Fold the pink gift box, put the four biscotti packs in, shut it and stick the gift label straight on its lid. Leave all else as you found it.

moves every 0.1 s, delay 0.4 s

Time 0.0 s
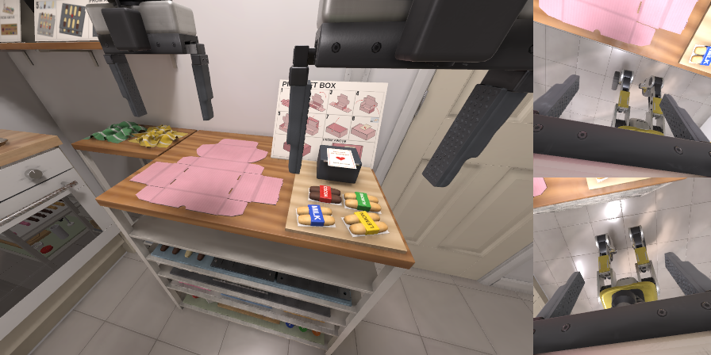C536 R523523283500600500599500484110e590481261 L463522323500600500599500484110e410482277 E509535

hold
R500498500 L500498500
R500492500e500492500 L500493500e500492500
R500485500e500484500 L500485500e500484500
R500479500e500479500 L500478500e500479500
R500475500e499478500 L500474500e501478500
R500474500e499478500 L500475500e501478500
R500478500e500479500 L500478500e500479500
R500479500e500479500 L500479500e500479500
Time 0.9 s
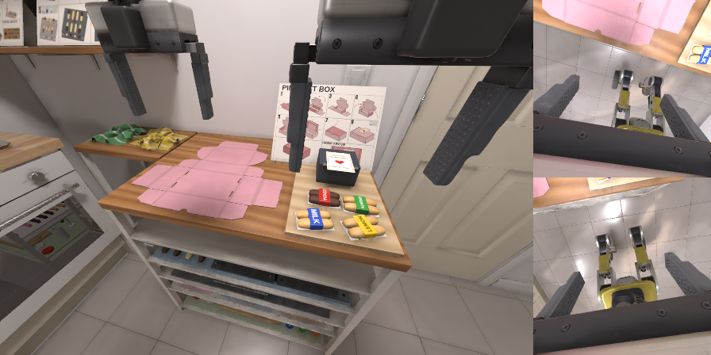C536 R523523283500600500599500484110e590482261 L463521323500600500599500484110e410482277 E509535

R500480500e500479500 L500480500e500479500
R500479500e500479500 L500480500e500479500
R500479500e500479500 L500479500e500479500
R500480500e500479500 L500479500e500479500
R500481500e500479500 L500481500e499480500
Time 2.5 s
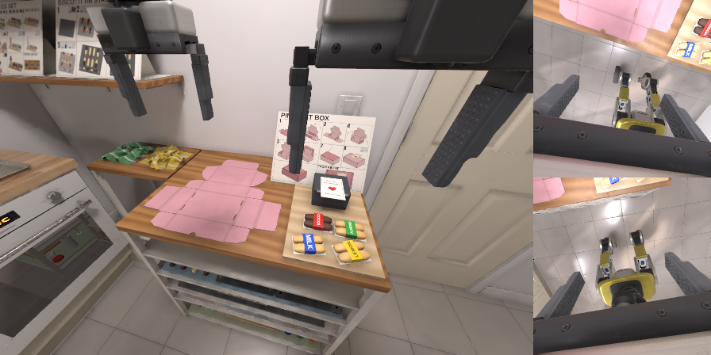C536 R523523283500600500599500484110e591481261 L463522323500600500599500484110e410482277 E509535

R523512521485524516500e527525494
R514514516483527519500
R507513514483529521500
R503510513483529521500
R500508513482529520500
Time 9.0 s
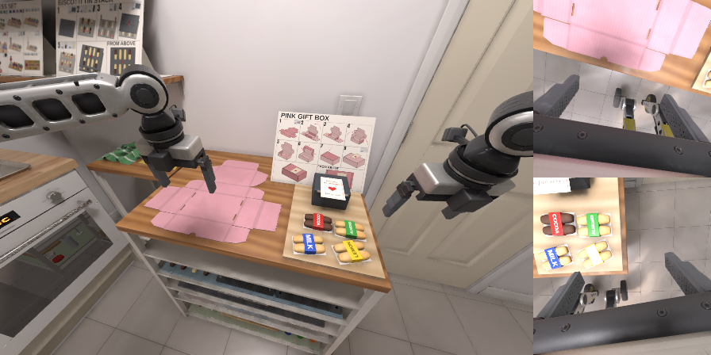C536 R580570315504597526600498493110e625522246 L454568333502599514598500482110e392520287 E509535

hold
hold
B500500502
B500500507
B500500515
B500500523
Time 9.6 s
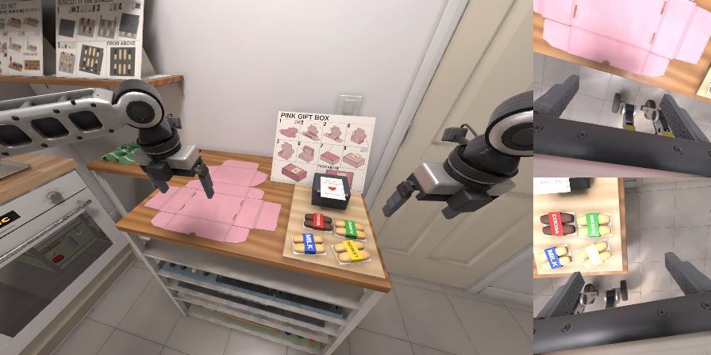C536 R580570315504597526600498493110e625522247 L453571333503598517599500484110e390524286 E509535

R499500501 B500500531
B500500538
L499500500 B500500546
B500500552
L499500499 B500500558
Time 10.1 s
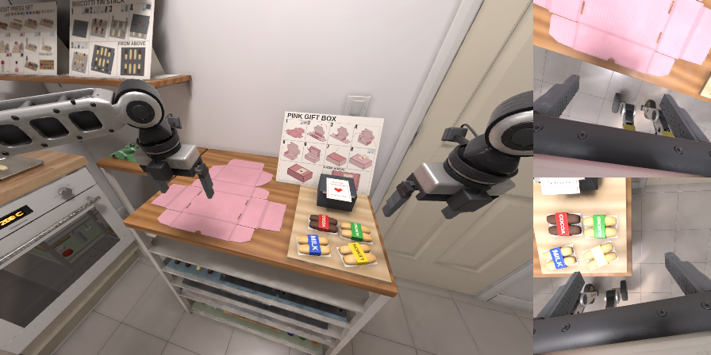C536 R580570315504597526600498493110e625522247 L453571333503598517599500484110e390524286 E509535

B500500563
B500500569
R499500500 B500500573
R499500500500499500500 B500500576
B500500579
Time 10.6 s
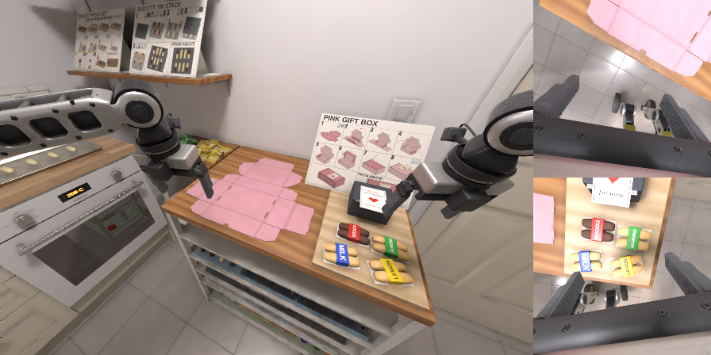C536 R580570315504597526600498493110e625522247 L453571333503598517599500484110e390524286 E509535

B500500582
B500500583
L499500500 B500500583
B500500583
B500500582
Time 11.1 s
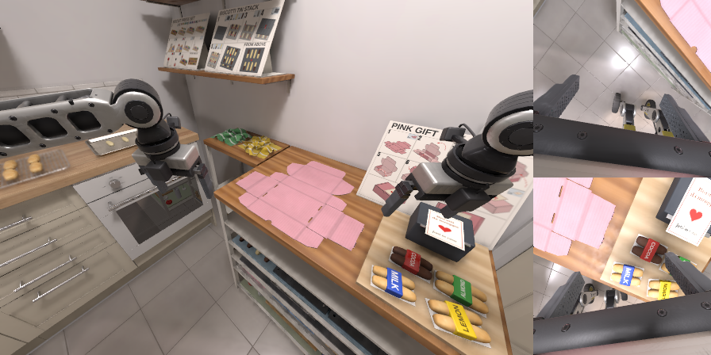C536 R580570315504597526600498494110e625522247 L452571333503598517599500484110e390524286 E509535

B500500580
B500500578
B500500574
B500500570
L501500500 B500500566
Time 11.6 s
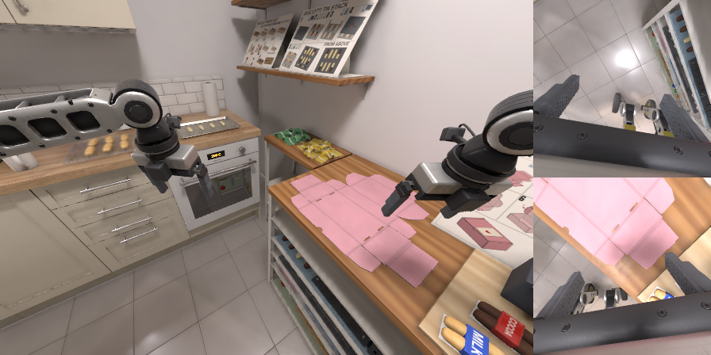C536 R580570315504597526600498494110e625522247 L452571333503598517599500484110e390524286 E509535

B500500561
B500500554
B500500548
R501500500 B500500541
B500500534
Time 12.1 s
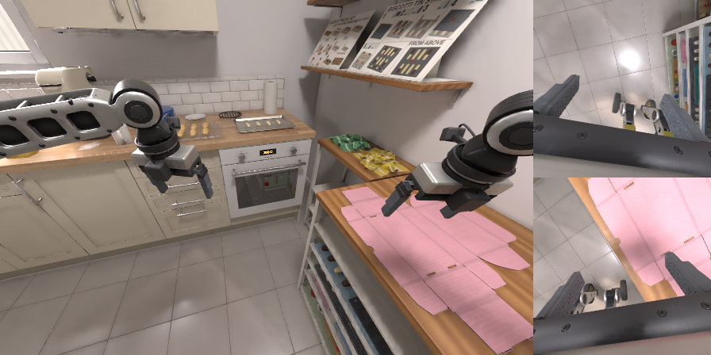C536 R580570315504597526600498494110e625522247 L452571333503598517599500484110e390524286 E509535

L501500500 B500500526
B500500519
R501500499 B500500511
R501500499500501500500 L501500501 B502500504
B510500500
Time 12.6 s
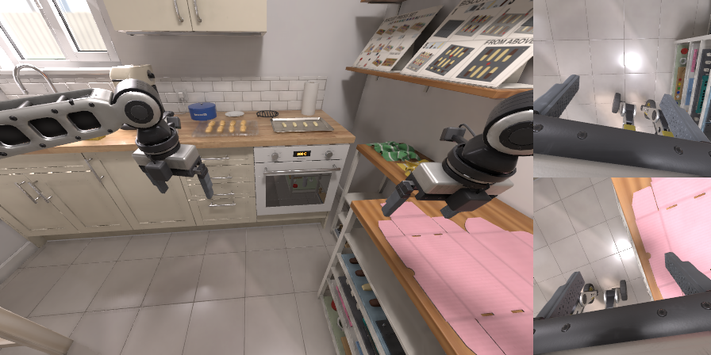C536 R580570315504597526600498494110e625522247 L453571333503598517599500484110e390524286 E509535

B522500499
B535500499
B546500500
B555500500
B561500500
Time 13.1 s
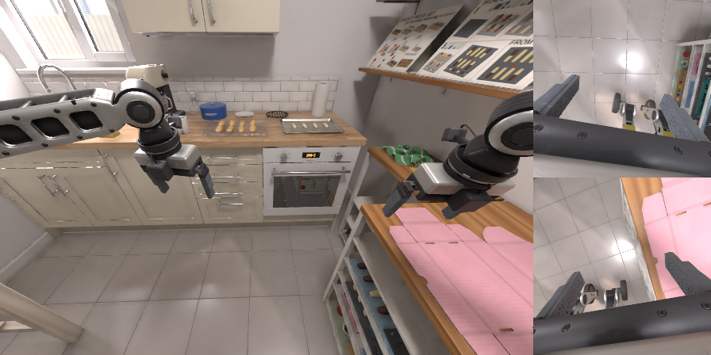C535 R580570315504596526600498493110e625522247 L453571333503598517599500484110e390524287 E509535

B563500500
B562500500
B559500499
B554500499
B546500500
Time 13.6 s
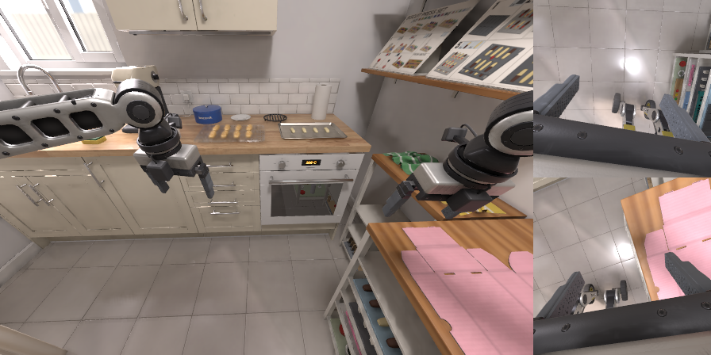C535 R580570315504597526600498493110e625522247 L453571333503598517599500484110e390524286 E509535

B535500500
B522500500
B509500500
B501500496
B499500489
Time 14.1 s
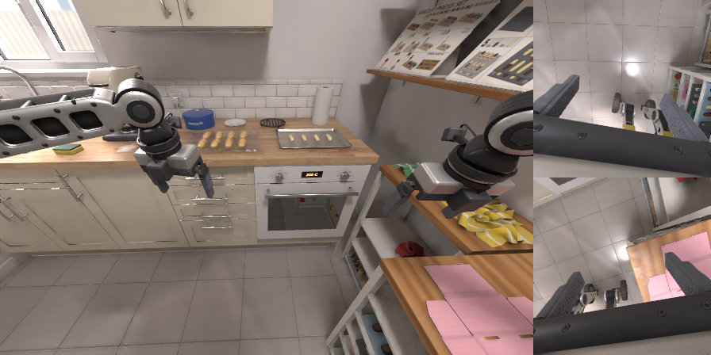C536 R580570315504597525600498493110e625522246 L453571333503599517599500484110e390524286 E509535

B499500481
B500500473
R501500500 B501500466
B501500458
R501500500 L501500500 B501500451
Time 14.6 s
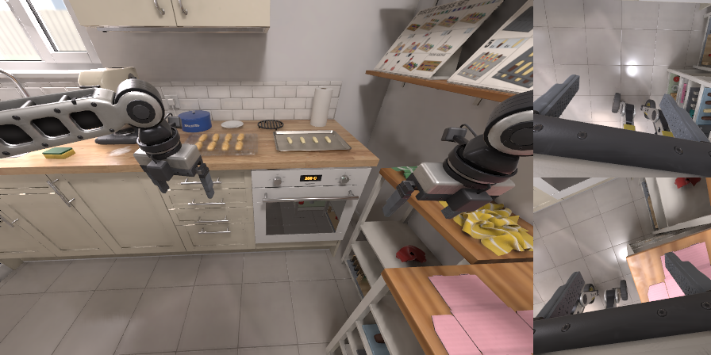C535 R580570315504597526600498493110e625522247 L453571333503598517599500484110e390524287 E509535

B500500444
R500500499 L501500500 B500500439
R500500499 B500500433
B500500429
B500500425
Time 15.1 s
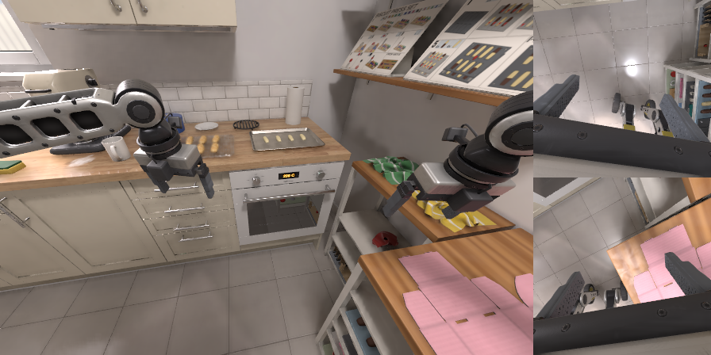C536 R580570315504597526600498493110e626522246 L453571333503599517599500484110e390524286 E509535

B500500422
B500500419
B500500418
B500500417
B500500417
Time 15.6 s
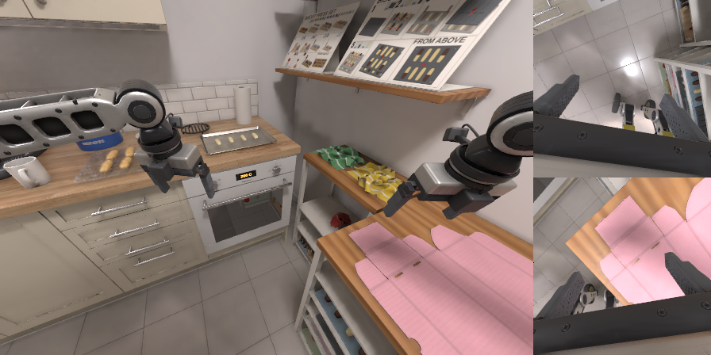C536 R580570315504597526600498493110e626522246 L453571333503599517599500484110e390524286 E509535

B500500418
B500500420
B500500422
B500500425
B500500429
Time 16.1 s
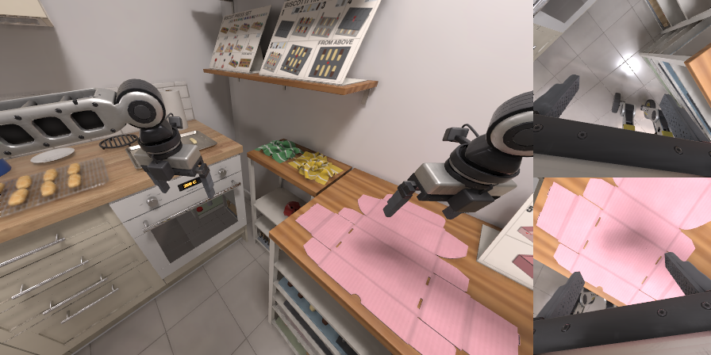C536 R580570315504597526600498493110e626522242 L453571333503599517599500484110e392524290 E509535

B500500434
B500500440
B500500446
B500500453
B500500459
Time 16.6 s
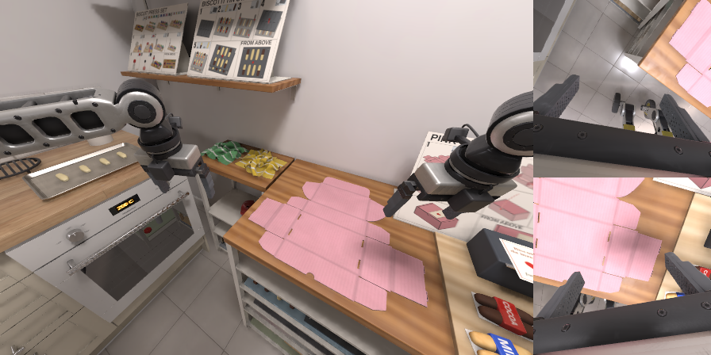C536 R580570315504597526600498493110e626522243 L453571333503599517599500484110e392524289 E509535

B500500467
B500500475
R499500501 L499500500 B500500483
L498500499 B500500490
hold
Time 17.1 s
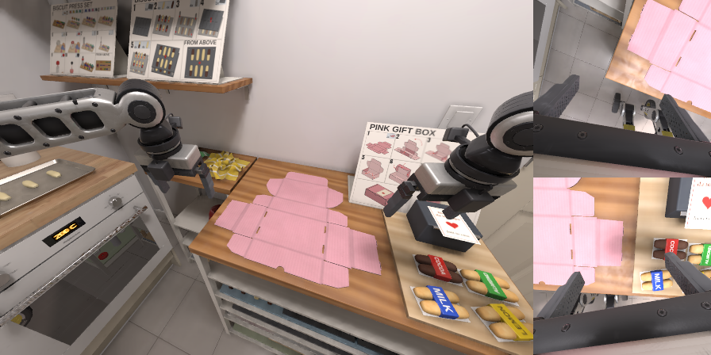C536 R580570315504597526600498493110e625522246 L453571333503599517599500484110e390524287 E509535

L500500500
hold
hold
hold
E492503
